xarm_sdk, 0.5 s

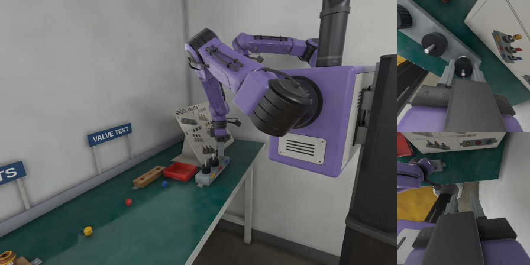R 460 -181 347, 0 0 -100, 39 -92 0, 31. L 456 -7 70, 0 0 -100, 72 -69 0, 40. Base. Camera -122 651 419, 71 -65 -27, -68 -73 -5
right.set_servo_cartesian([460.4, -180.7, 347.4, 180.0, -0.2, 22.8])
right.set_gripper_position(281)
left.set_servo_cartesian([456.2, -6.7, 69.6, -179.9, 0.0, 46.4])
left.set_gripper_position(364)
base.move(0.0, 0.0, 0.0)

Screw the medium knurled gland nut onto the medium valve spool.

right.set_servo_cartesian([460.1, -180.4, 347.5, 180.0, -0.2, 22.8])
left.set_servo_cartesian([455.7, -6.5, 57.7, -180.0, 0.0, 46.4])
left.set_gripper_position(266)
